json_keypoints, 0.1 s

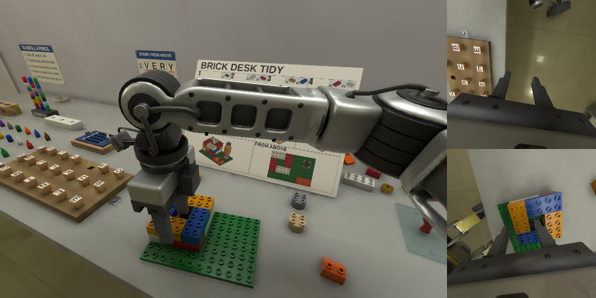R 369 83 57, 0 0 -100, 97 -24 0, 52. L 340 380 122, 0 0 -100, -87 50 0, 44. Base. Head 0 30. Camera 130 0 336, 87 0 -50, 0 -100 0
{"right": {"points": [368.5, 82.7, 177.2, 333.7, 91.5, 57.1, 403.8, 74.2, 57.2]}, "left": {"points": [340.7, 379.7, 242.1, 312.5, 395.6, 122.2, 368.1, 363.6, 122.0]}, "base": [0.0, 0.0, 0.000], "head": [0.000, 0.524]}

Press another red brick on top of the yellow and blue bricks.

{"right": {"points": [355.3, 47.0, 208.2, 323.6, 57.9, 87.4, 391.6, 34.0, 88.9]}, "left": {"points": [340.5, 379.8, 242.0, 312.3, 395.8, 122.1, 367.9, 363.8, 121.9]}, "head": [-0.002, 0.523]}
